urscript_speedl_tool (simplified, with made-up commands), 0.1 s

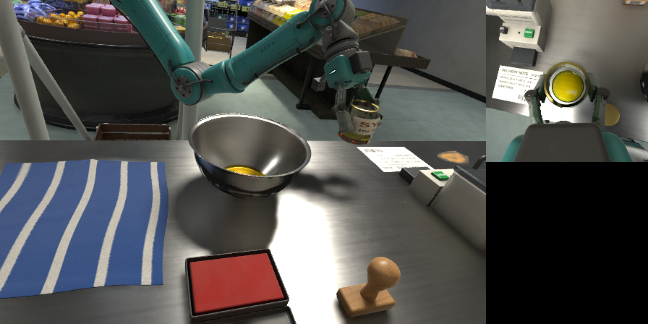R 263 202 496, 33 74 -58, -90 6 -43, 63. Camera 1213, 8 54 83, 99 -14 0

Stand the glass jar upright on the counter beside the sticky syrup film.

speedl(in_tool([-0.097, -0.009, 0.105, -0.06, -0.01, -0.15]), a=5)
rq_move(112)
